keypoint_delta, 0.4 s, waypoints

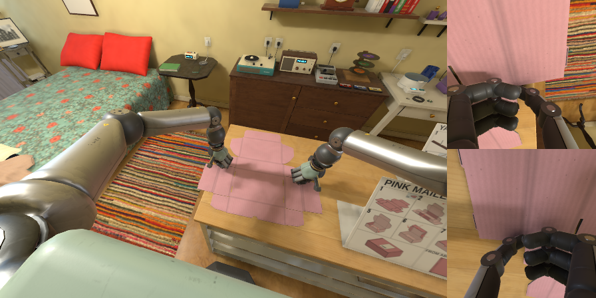R 373 687 395, 2 99 11, -100 1 7, 0, tips 0 0 145, 23 11 108, 0 11 108, -23 11 108. L -24 691 501, 3 99 12, -89 -3 45, 0, tips 0 -2 144, 23 -11 108, 0 -12 108, -23 -11 108. Base. Head 15 49. Camera 1528, 0 76 65, 100 0 0

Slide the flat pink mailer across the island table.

R509493519500499501500499501t500499501i500500500m500500500r500500500 L500502500499500501499500501t500506503i500500500m500500500r500500500 B500500500
